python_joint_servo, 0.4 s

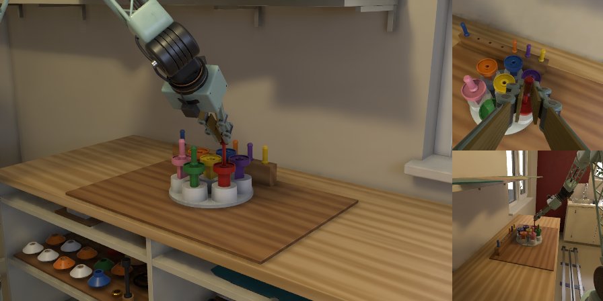R joints 72 29 106 57 59 -125, 481 -619 1084, 69 19 -69, 26 -96 0, 13. Torso joints 43. Base. Camera -573 -1493 1423, 75 61 -27, 63 -78 0
arm.servo_j([1.265, 0.502, 1.852, 0.991, 1.037, -2.176])
arm.gripper.move(0.013)
torso.move(0.043)
base.move(0.000, 0.000, 0.000)

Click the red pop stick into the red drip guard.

arm.servo_j([1.265, 0.545, 1.885, 1.031, 0.995, -2.251])
arm.gripper.move(0.000)
